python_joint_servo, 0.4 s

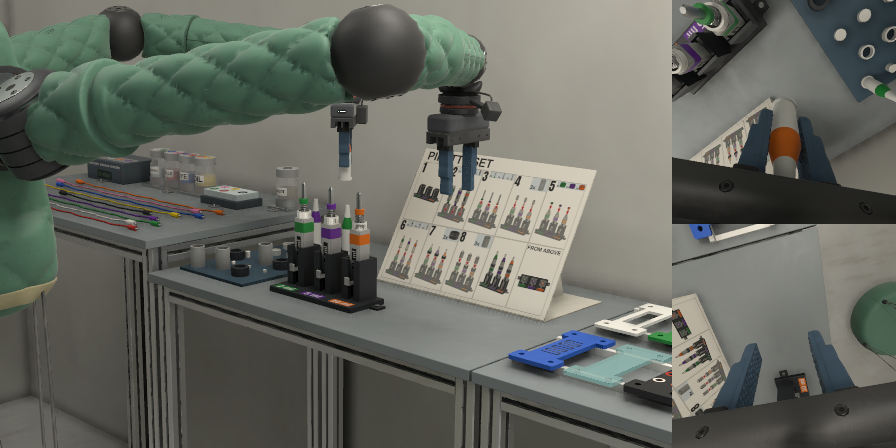R joints 123 66 -122 106 -79 85 -58, 726 -466 274, 0 0 -100, -100 -7 0, 46. L joints 102 21 -101 83 102 -84 12, 871 -13 251, 0 0 -100, 75 67 0, 23. Torso joints 707. Camera -619 -1731 591, 64 74 -20, 76 -65 0
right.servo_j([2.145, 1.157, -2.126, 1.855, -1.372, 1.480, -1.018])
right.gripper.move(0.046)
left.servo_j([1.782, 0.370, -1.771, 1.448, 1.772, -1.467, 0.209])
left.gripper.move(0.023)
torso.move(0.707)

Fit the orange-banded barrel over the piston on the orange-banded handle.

right.servo_j([2.145, 1.156, -2.126, 1.855, -1.371, 1.481, -1.017])
left.servo_j([1.812, 0.281, -1.747, 1.507, 1.802, -1.474, 0.353])
left.gripper.move(0.000)
